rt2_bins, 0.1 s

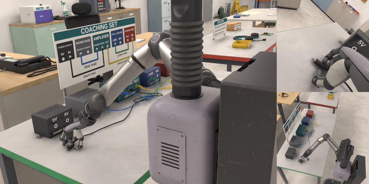R 553 -90 -2, -5 25 -97, 98 20 0, 13, tips 15 22 90, 15 57 92, 5 37 62, -8 34 55. Base. Camera -221 544 546, 55 -76 -34, -82 -57 -6

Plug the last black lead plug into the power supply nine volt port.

0 128 128 128 128 128 128 215 128 128 128 128 128 128 128 128 128 128 128 128 128 128 128
